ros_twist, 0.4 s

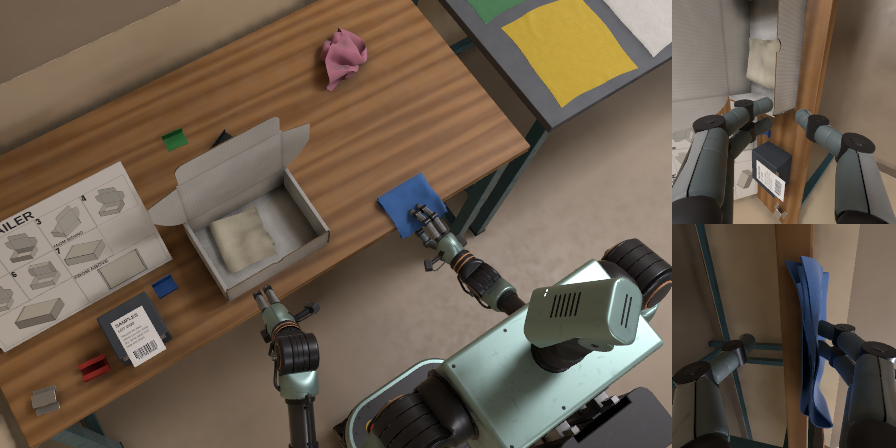R 485 -183 774, 97 10 -21, 21 0 98, 61, tips 0 -39 145, 12 39 146, -12 39 147. L 450 271 976, 64 -13 -76, -77 -1 -64, 22, tips 0 20 145, 12 -19 146, -12 -19 146. Base. Camera 75 463 2476, 28 -25 -93, -56 -83 6

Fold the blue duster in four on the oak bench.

right_twist: {linear: {x: -0.011, y: -0.001, z: 0.025}, angular: {x: 0.00, y: 0.00, z: 0.00}}
right_gripper: {position: 0.048}
right_thumb: {thumb_x: 0.000, thumb_y: 0.017, thumb_z: 0.001}
right_index: {index_x: 0.000, index_y: -0.011, index_z: 0.001}
right_middle: {middle_x: 0.000, middle_y: -0.011, middle_z: -0.001}
left_twist: {linear: {x: 0.000, y: 0.000, z: 0.000}, angular: {x: 0.00, y: 0.00, z: 0.00}}
left_gripper: {position: 0.023}
left_thumb: {thumb_x: 0.000, thumb_y: 0.000, thumb_z: 0.000}
left_index: {index_x: 0.000, index_y: 0.000, index_z: 0.000}
left_middle: {middle_x: 0.000, middle_y: 0.000, middle_z: 0.000}
cmd_vel: {linear: {x: 0.000, y: 0.000}, angular: {z: 0.000}}
